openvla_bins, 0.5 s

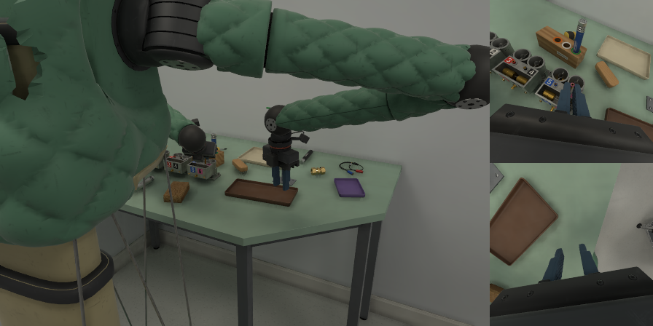R 112 65 1199, 6 90 44, 64 30 -71, 30. L -149 -25 1448, 10 25 96, 99 9 -12, 6. Base. Camera 658, -1 -92 -40

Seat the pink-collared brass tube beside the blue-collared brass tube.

128 128 128 128 128 128 71 127 130 129 127 129 125 9 128 128 128
